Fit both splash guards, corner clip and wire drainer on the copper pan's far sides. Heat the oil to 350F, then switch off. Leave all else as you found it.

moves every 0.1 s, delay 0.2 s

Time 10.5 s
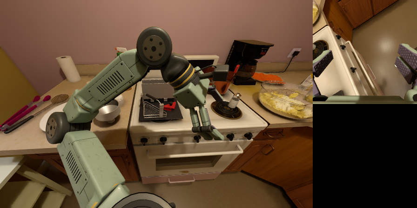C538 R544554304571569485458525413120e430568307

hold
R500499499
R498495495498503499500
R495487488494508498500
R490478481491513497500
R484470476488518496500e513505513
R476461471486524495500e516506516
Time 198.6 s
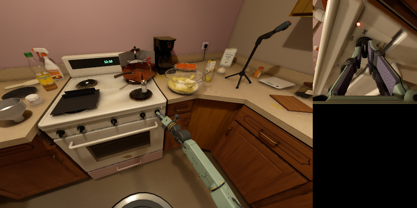C539 R506638385449513585548587515012e570636249

hold
hold
hold
hold
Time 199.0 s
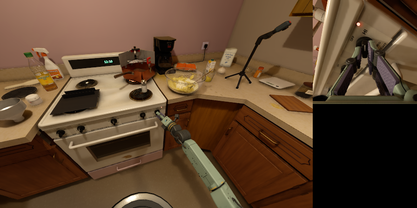C539 R506638385449513585548587515012e570636249

hold
hold
hold
hold
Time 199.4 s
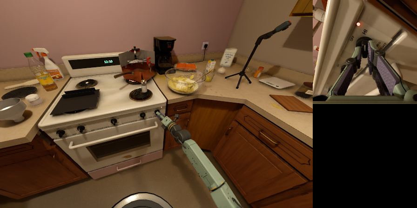C539 R506638385449513585548587515012e570636249

hold
hold
hold
hold
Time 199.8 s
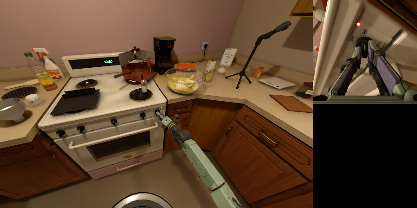C539 R506638385449513585548587515012e570636249

hold
hold
hold
hold
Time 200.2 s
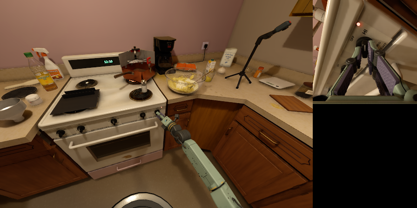C539 R506638385449513585548587515012e570636249

hold
hold
hold
hold
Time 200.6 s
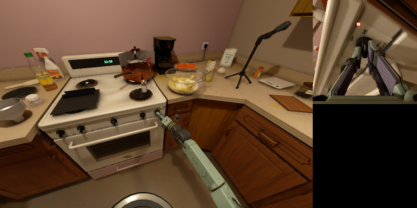C539 R506638385449513585548587515012e570636249

hold
hold
hold
hold
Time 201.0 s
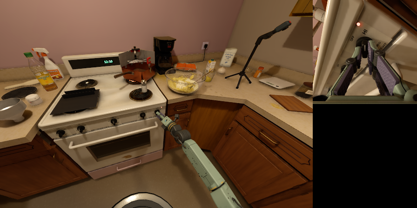C539 R506638385449513585548587515012e570636249

hold
hold
hold
hold
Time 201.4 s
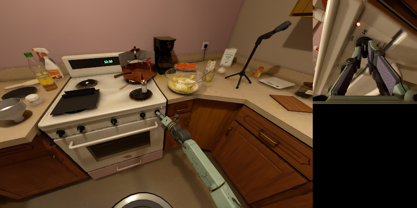C539 R506638385449513585548587515012e570636249

hold
hold
hold
hold
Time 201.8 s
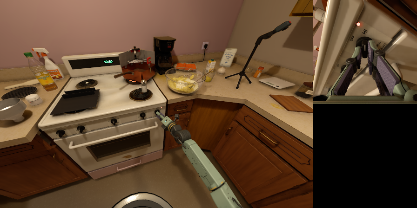C539 R506638385449513585548587515012e570636249

hold
hold
hold
hold
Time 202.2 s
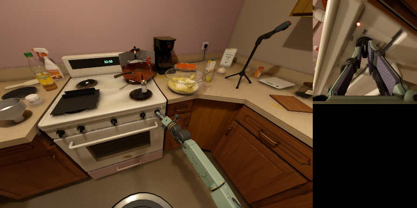C539 R506638385449513585548587515012e570636249

hold
hold
hold
hold
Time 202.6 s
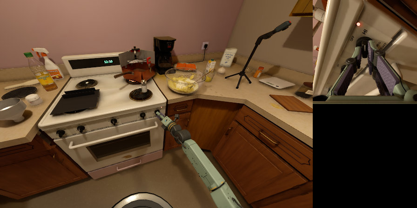C539 R506638385449513585548587515012e570636249

hold
hold
hold
hold
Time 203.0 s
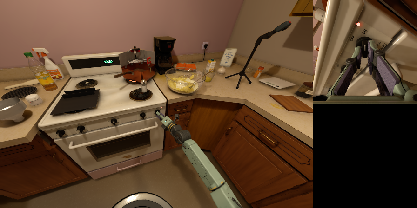C539 R506638385449513585548587515012e570636249

hold
hold
hold
hold
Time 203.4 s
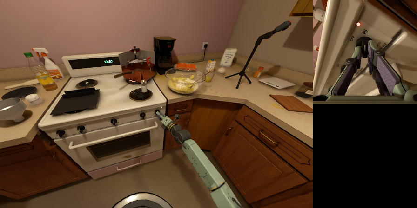C539 R506638385449513585548587515012e570636249

hold
hold
hold
hold
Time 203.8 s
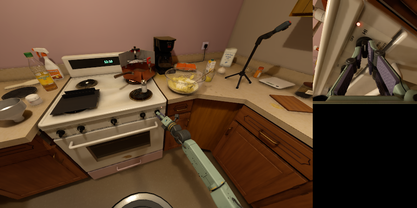C539 R506638385449513585548587515012e570636249

hold
hold
hold
hold
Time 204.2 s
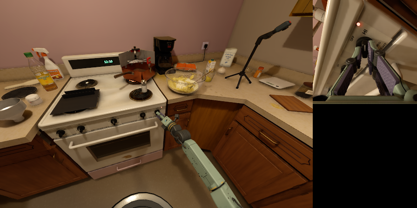C539 R506638385449513585548587515012e570636249

hold
hold
hold
hold
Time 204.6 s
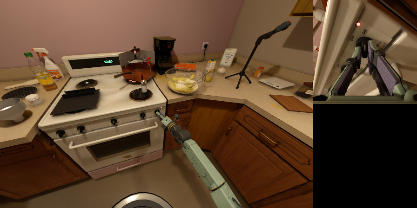C539 R506638385449513585548587515012e570636249

hold
hold
hold
hold
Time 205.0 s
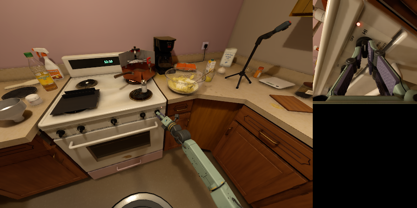C539 R506638385449513585548587515012e570636249

hold
hold
hold
hold
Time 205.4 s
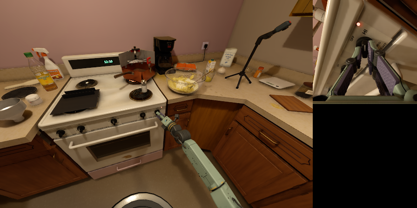C539 R506638385449513585548587515012e570636249

hold
hold
hold
hold
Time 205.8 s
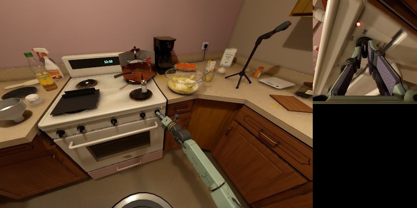C539 R506638385449513585548587515012e570636249

hold
hold
hold
hold
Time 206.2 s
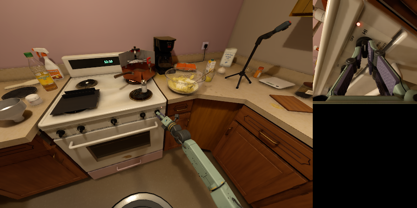C539 R506638385449513585548587515012e570636249

hold
hold
hold
hold
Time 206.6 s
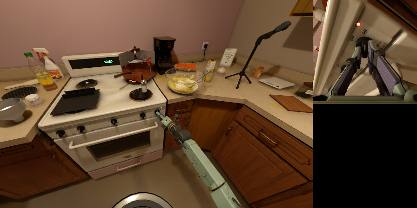C539 R506638385449513585548587515012e570636249

hold
hold
hold
hold
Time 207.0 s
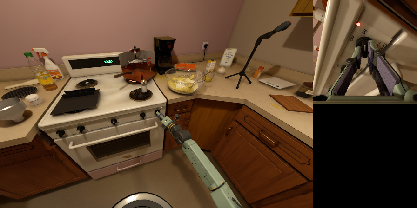C539 R506638385449513585548587515012e570636249

hold
hold
hold
hold
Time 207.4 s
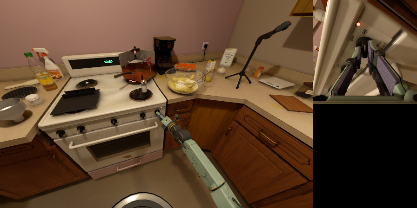C539 R506638385449513585548587515012e570636249

hold
hold
hold
hold
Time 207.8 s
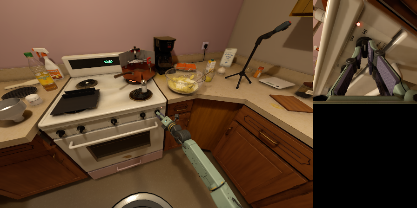C539 R506638385449513585548587515012e570636249

hold
hold
hold
hold
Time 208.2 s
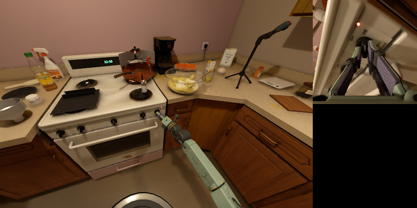C539 R506638385449513585548587515012e570636249

hold
hold
hold
hold
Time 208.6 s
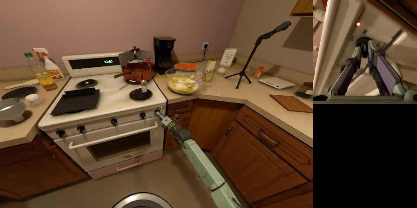C539 R506638385449513585548587515012e570636249

hold
hold
hold
hold
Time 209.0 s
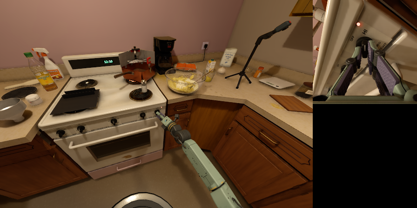C539 R506638385449513585548587515012e570636249

hold
hold
hold
hold
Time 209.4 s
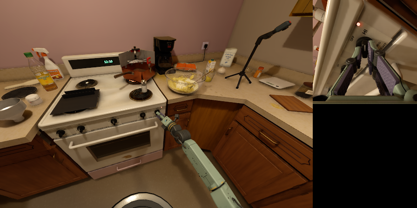C539 R506638385449513585548587515012e570636249

hold
hold
hold
hold
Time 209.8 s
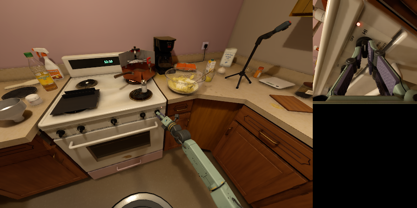C539 R506638385449513585548587515012e570636249

hold
hold
hold
hold
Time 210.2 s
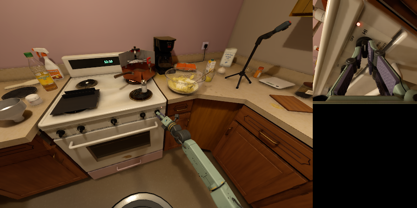C539 R506638385449513585548587515012e570636249

hold
hold
hold
hold
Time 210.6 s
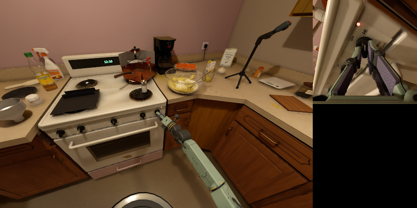C539 R506638385449513585548587515012e570636249

hold
hold
hold
hold
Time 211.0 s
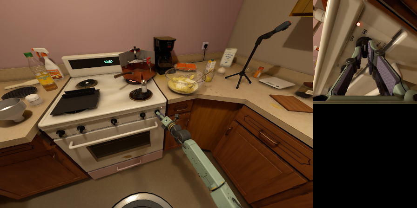C539 R506638385449513585548587515012e570636249

hold
hold
hold
hold
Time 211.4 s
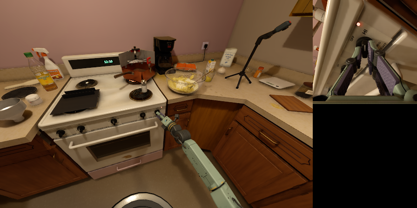C539 R506638385449513585548587515012e570636249

hold
hold
hold
hold
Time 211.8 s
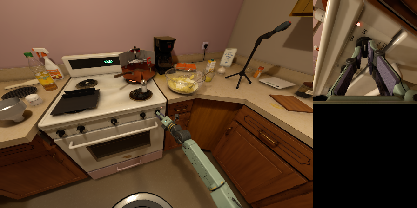C539 R506638385449513585548587515012e570636249

hold
hold
hold
hold
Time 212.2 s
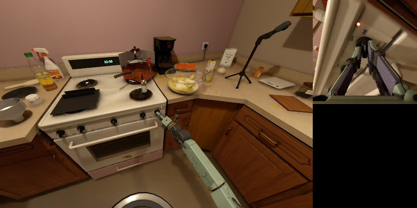C539 R506638385449513585548587515012e570636249

hold
hold
hold
hold
